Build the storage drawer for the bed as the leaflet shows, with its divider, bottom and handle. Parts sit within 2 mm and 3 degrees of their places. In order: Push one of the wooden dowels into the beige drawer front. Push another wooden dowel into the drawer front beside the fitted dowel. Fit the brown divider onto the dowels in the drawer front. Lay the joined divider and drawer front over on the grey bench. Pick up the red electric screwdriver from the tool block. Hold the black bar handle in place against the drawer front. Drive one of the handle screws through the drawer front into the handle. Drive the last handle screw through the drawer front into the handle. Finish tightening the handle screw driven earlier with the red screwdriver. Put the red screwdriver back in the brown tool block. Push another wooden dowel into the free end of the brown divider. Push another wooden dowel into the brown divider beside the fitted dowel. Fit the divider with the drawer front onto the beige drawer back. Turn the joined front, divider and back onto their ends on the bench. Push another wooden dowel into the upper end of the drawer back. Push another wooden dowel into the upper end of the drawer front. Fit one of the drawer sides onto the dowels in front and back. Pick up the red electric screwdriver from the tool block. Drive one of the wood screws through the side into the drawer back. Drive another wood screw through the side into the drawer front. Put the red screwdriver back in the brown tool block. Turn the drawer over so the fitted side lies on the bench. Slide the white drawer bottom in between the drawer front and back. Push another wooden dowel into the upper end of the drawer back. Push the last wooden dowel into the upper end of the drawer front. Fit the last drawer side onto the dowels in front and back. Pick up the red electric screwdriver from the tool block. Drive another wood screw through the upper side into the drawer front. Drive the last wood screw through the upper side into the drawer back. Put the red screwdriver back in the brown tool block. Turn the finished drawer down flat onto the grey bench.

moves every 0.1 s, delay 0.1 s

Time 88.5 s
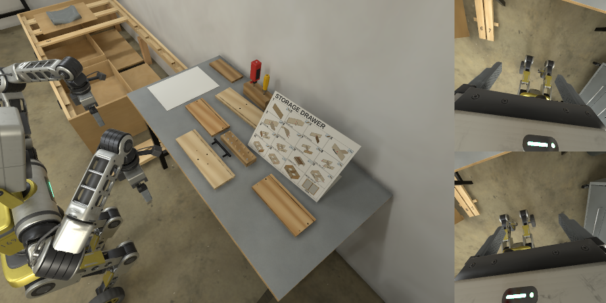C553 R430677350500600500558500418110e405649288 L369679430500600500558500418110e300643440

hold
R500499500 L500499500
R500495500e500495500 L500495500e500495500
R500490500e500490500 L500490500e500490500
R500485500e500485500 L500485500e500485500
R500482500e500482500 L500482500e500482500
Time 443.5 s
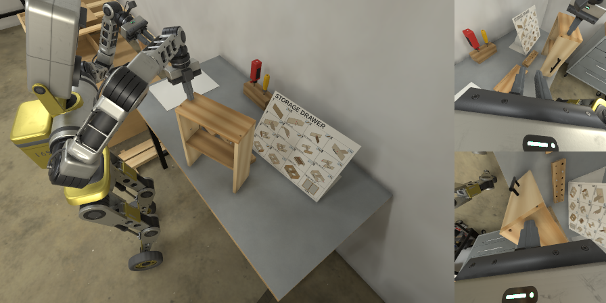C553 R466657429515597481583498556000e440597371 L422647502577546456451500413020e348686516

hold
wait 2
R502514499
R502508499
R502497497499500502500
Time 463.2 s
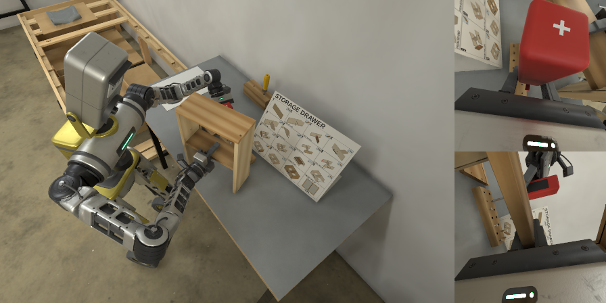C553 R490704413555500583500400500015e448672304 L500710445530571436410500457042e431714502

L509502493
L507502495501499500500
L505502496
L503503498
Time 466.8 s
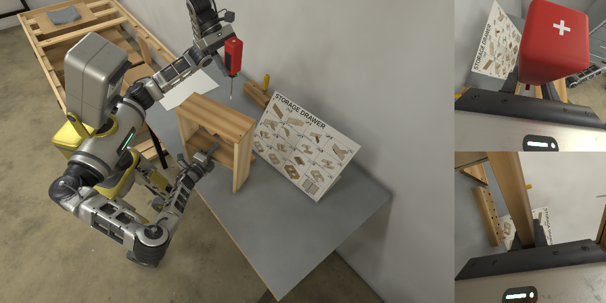C553 R490704413555500583500400500015e448673304 L504619423548577458428507431042e471637480

L495458463498507495500e483458481
L493479456495514497500e489476487
L493501454494519501500e501497492
L495523460494520504500e513516498
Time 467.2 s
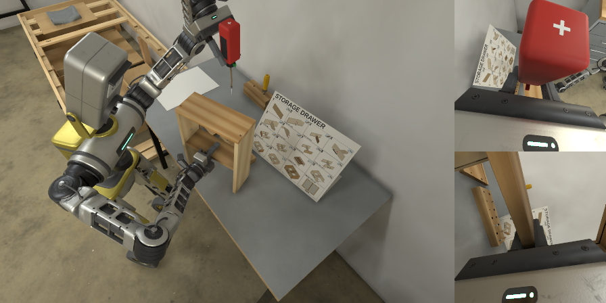C553 R490704413555500583500400500015e448673304 L502605406545573448419508442042e467625473

L497534469494516505500e517526504
L500532481496510503500
L501524489498505502500
L502515494
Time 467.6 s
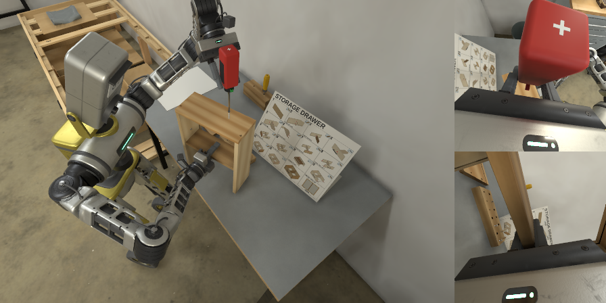C553 R490704413555500583500400500015e448673304 L501618395530572437409501458042e473634474

L503508497
hold
hold
hold
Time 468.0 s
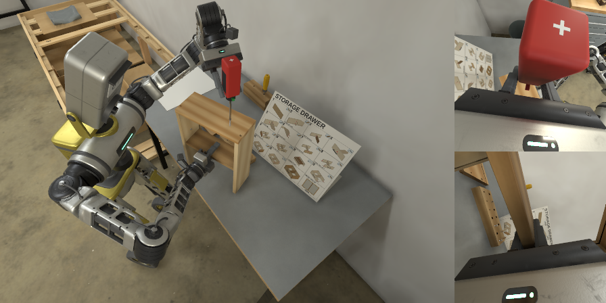C553 R490704413555500583500400500015e448673304 L502621393528572436409500459042e473636474

hold
hold
L499498501
hold
hold
L499499500
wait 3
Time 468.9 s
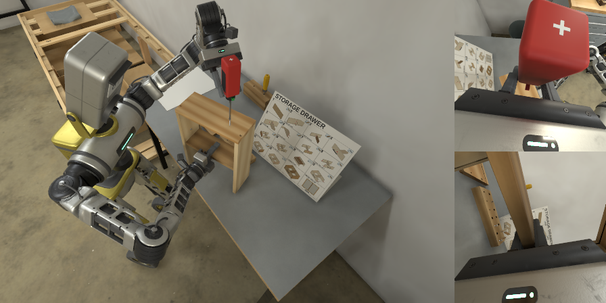C553 R490704413555500583500400500015e448673304 L502621393528572436409500459042e473636474

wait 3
L502499498
L505499496
L509500492
L511500489
L513500487
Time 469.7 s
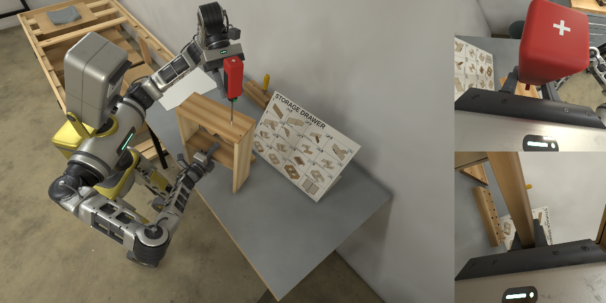C553 R490704413555500583500400500015e448673304 L505621391528572436409500459042e474635471

L513499488499500499500
L510500490
L507501493
L504502496
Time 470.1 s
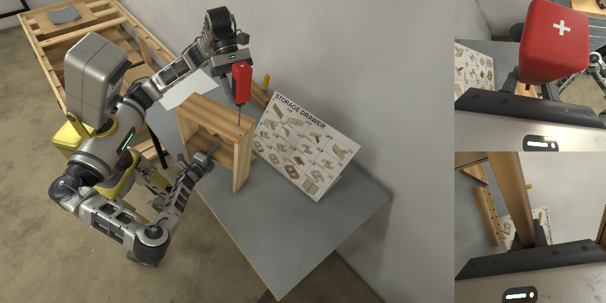C553 R490704413555500583500400500015e448673304 L510621386529571436409500459042e476635467

L501501498
hold
hold
L499499500
L499500499
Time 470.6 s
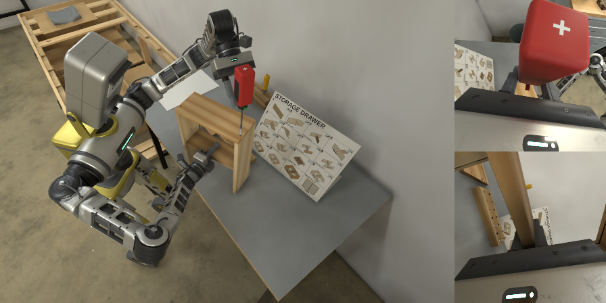C553 R490704413555500583500400500015e448673304 L511622385529571436409500459042e476635466

hold
L499501499
L499501500500501500500
L500502500
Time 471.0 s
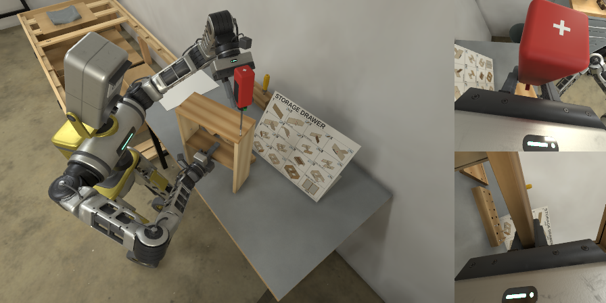C553 R490704413555500583500400500015e448673304 L511623385528571436408500460042e476636466

hold
L500501500
hold
hold
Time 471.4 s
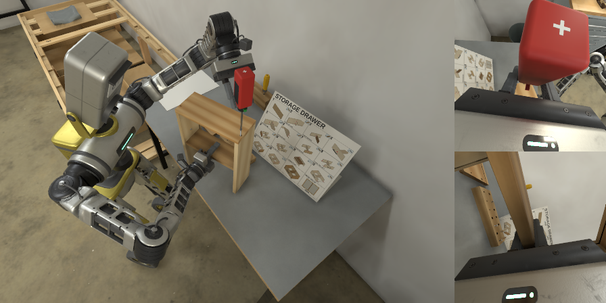C553 R490704413555500583500400500015e448673304 L511624385528571436408500460042e476636467

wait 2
L499500500
L499502500
L499504501
L499506501
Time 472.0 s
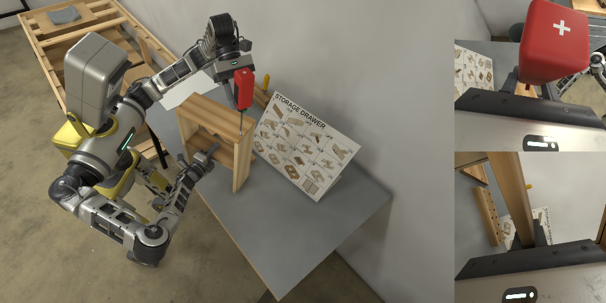C553 R490704413555500583500400500015e448673304 L511625385528571436408500460042e477637467

L499507501500500500500
L500508500501500501500
L500508500
L499509500502500501500e499501503
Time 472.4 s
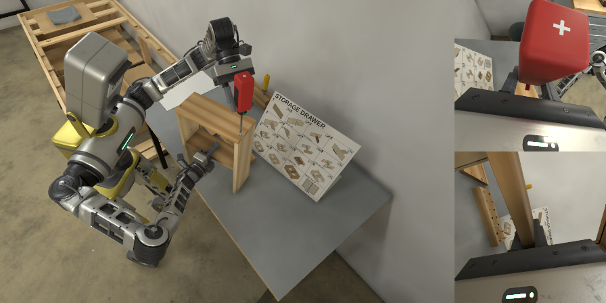C553 R490704413555500583500400500015e448673304 L511627385528571436408500460042e477639468

L500512500
L500514500503500502500
hold
L502515499
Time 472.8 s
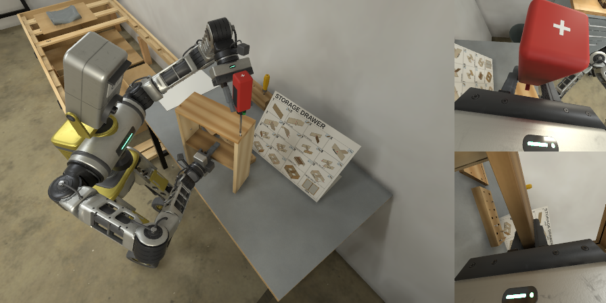C553 R490704413555500583500400500015e448673304 L510627385530570435409501459042e476638470

hold
L501515499
hold
L501515499
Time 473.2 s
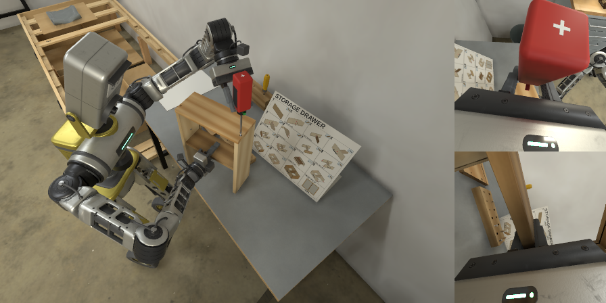C553 R490704413555500583500400500015e448673304 L510627385530570435409502459042e476639470

L501515499
hold
L501515499
hold
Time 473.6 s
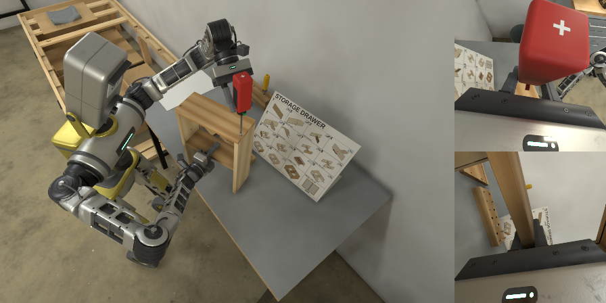C553 R490704413555500583500400500015e448673304 L510628385530570435409501459042e476639470

L500515499
L500515499
hold
L501515499
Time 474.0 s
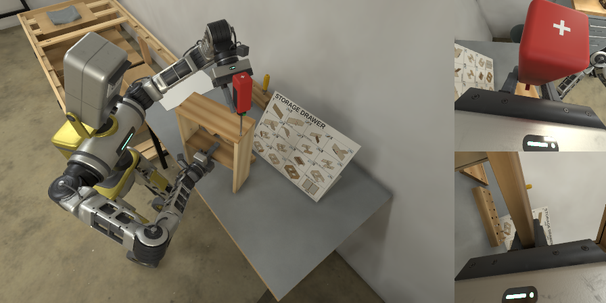C553 R490704413555500583500400500015e448673304 L510628385531570435409502459042e477639471

L501515499
L500515499
L500515499
hold
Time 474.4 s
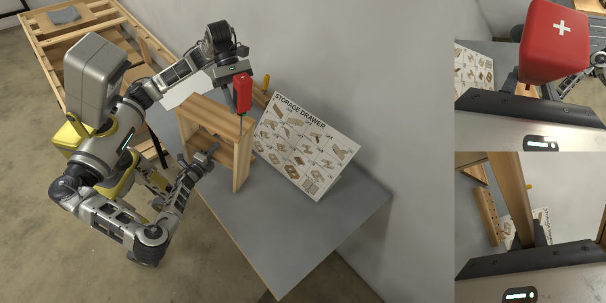C553 R490704413555500583500400500015e448673304 L510628385531570435409502459042e477639471

L501515499
L501515499
L501515499
L500515499
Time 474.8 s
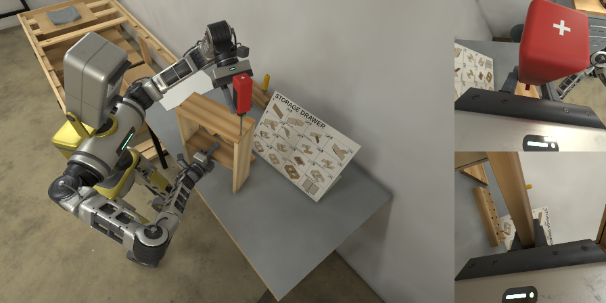C553 R490704413555500583500400500015e448673304 L510629385531570435409501459042e477640471

L500515499
hold
L501516499
hold
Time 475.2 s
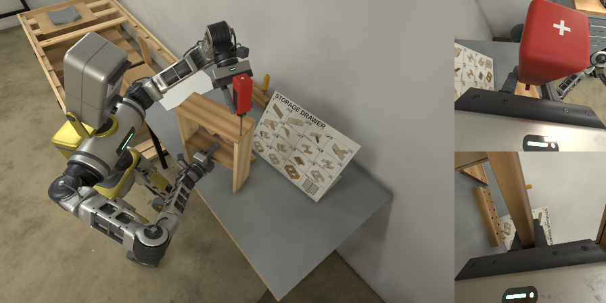C553 R490704413555500583500400500015e448673304 L510629385531570435409502458042e477640471

hold
L500516498
hold
L500516499
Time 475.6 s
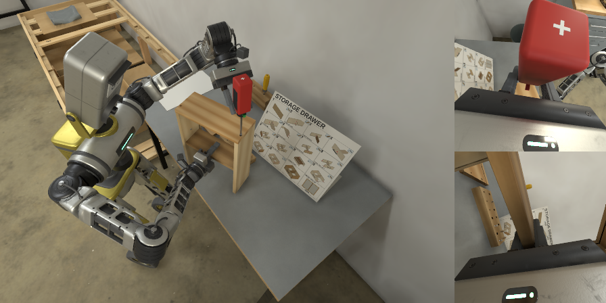C553 R490704413555500583500400500015e448673304 L510630385531570435409502458042e477640471

hold
L501516499
hold
L500516499
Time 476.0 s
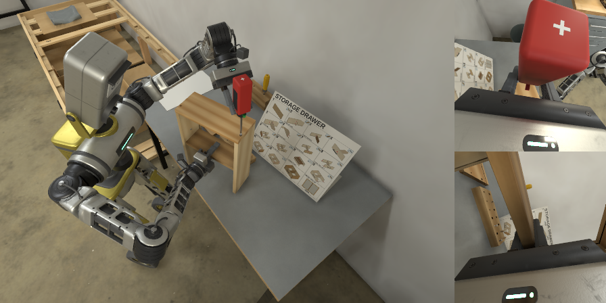C553 R490704413555500583500400500015e448673304 L510630385531570435409501458042e477640471

L500516498
hold
L500517498
hold
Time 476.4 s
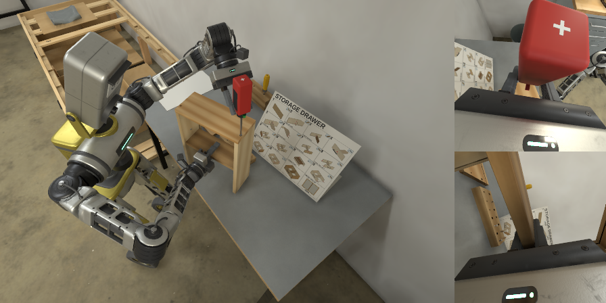C553 R490704413555500583500400500015e448673304 L510630385531570435409502458042e477640471

L501517499
L501517499
hold
L500517498505502504500
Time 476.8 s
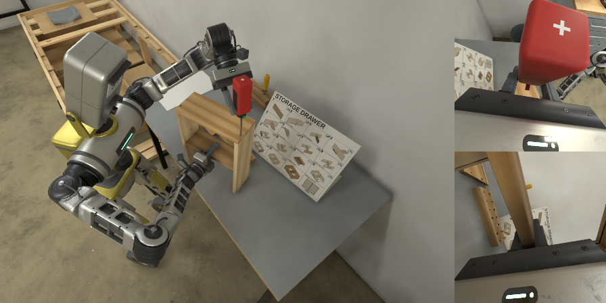C553 R490704413555500583500400500015e448673304 L510630385531570435409501458042e477641472

hold
L501517499
L501518499
hold
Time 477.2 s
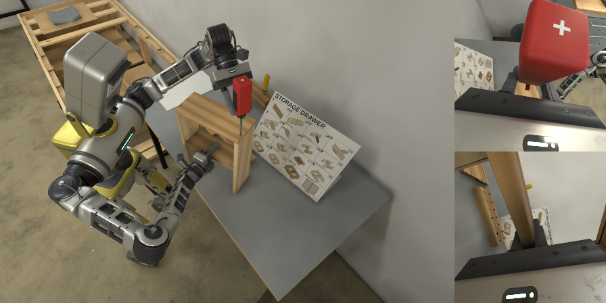C553 R490704413555500583500400500015e448673304 L510631385531570435409501458042e477641472

hold
hold
hold
hold
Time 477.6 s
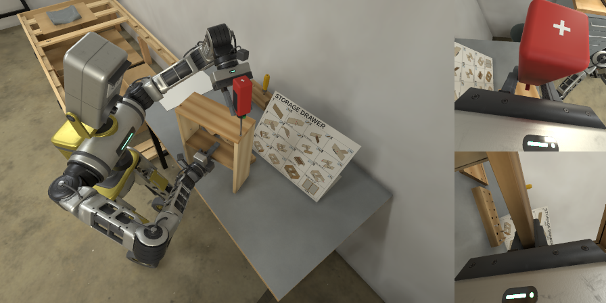C553 R490704413555500583500400500015e448673304 L510631385531570435409501458042e477641472

hold
hold
hold
L500516499
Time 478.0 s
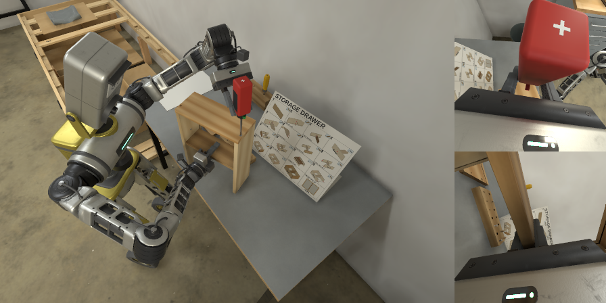C553 R490704413555500583500400500015e448673304 L510631385531570436409501458042e477641472

hold
hold
L500514499
L500511499
L500506499503502503500
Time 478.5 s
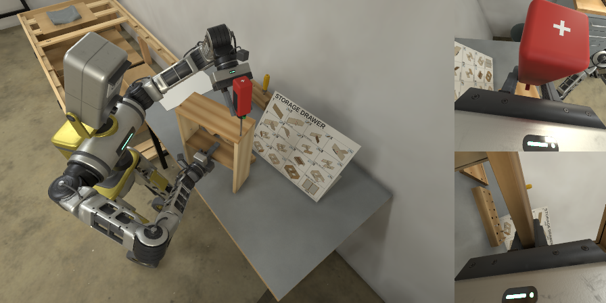C553 R490704413555500583500400500015e448673304 L510631385531570436409501458042e477641471

L500500499
L500491500501502502500
L501481502499501501500
L508476511497499501500
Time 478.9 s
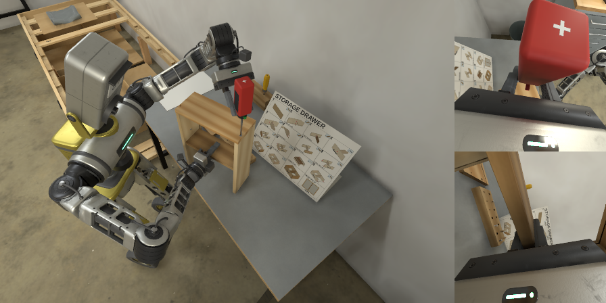C553 R490704413555500583500400500015e448673304 L511629385528572436408499460042e477639469

L517478521495497501500
L526487534492495501500e495504518
L529499545491493501500e494514530
L526512551491492501500e492523538
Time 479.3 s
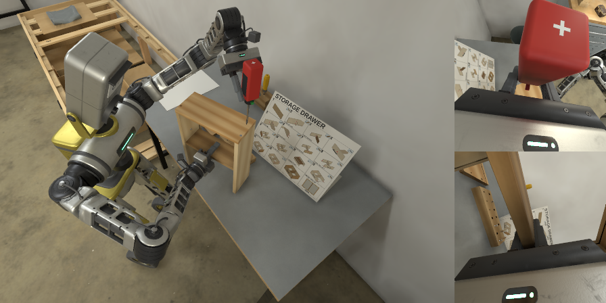C553 R490704413555500583500400500015e448672304 L519622396530567432411494455042e475640475

L519523551493491501500
L509532550496491501500
L502537548498491501500
L495541544499492500500
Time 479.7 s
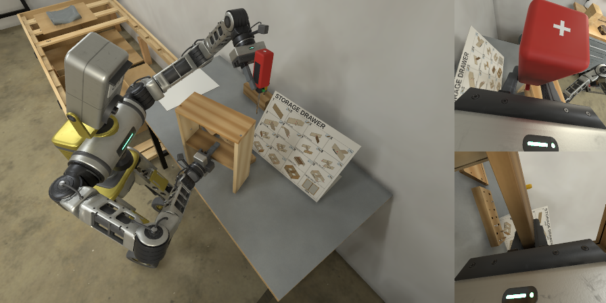C553 R490704413555500583500400500015e448672304 L526633417538561430418488445042e468653493

L490544541500493500500
L485547538502493500500
L481548535503493500500
L478550531504494500500
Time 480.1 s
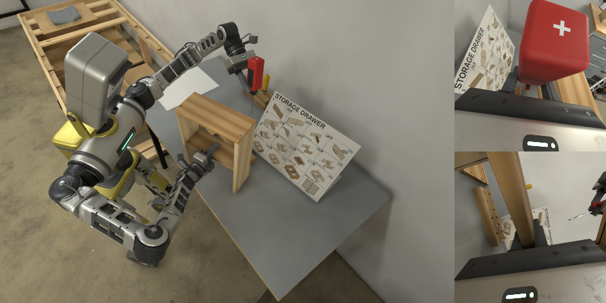C553 R490704413555500583500400500015e448672304 L522653435546561436424489436042e451664510

L477551529504495500500
L475552526505496501500
L473552524505496501500
L472552520506497501500e451500511
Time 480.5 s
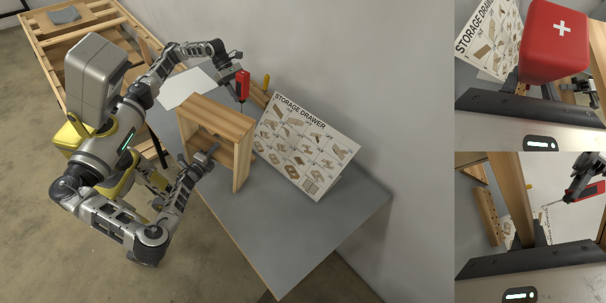C553 R490704413555500583500400500015e448672304 L513672445550565443429493430042e434666518

L472552518506498501500e455500507
L476550514505498501500
L480547511504498501500
L487538507503499501500
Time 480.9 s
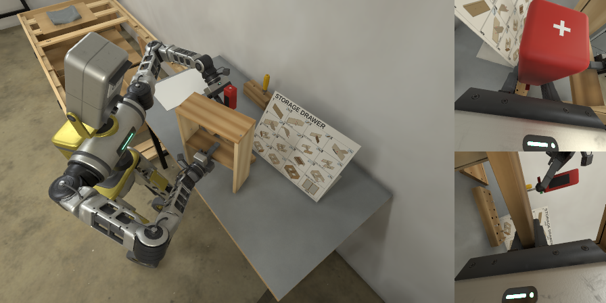C553 R490704413555500583500400500015e448673304 L501697453552570451432498427042e412665521

L494527503502500500500
L499517501
L501510500
hold
